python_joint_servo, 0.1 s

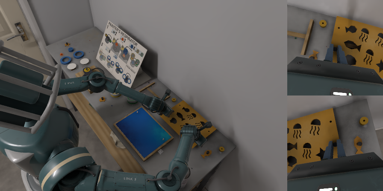R joints 80 44 -98 73 -114 47 41, 655 -307 42, 54 -1 -84, -1 -100 0, 13. L joints 83 -13 -112 41 -118 54 72, 656 -77 43, 61 1 -79, 0 -100 -1, 13. Torso joints 420. Base. Camera 85 -563 1049, 39 51 -77, 79 -62 0
right.servo_j([1.399, 0.767, -1.709, 1.268, -1.995, 0.825, 0.721])
right.gripper.move(0.013)
left.servo_j([1.443, -0.230, -1.957, 0.719, -2.051, 0.939, 1.263])
left.gripper.move(0.013)
torso.move(0.420)
base.move(0.000, 0.000, 0.000)

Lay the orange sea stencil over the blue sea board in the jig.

right.servo_j([1.426, 0.804, -1.705, 1.362, -2.024, 0.870, 0.777])
right.gripper.move(0.000)
left.servo_j([1.504, -0.157, -1.958, 0.894, -2.072, 0.986, 1.346])
left.gripper.move(0.000)
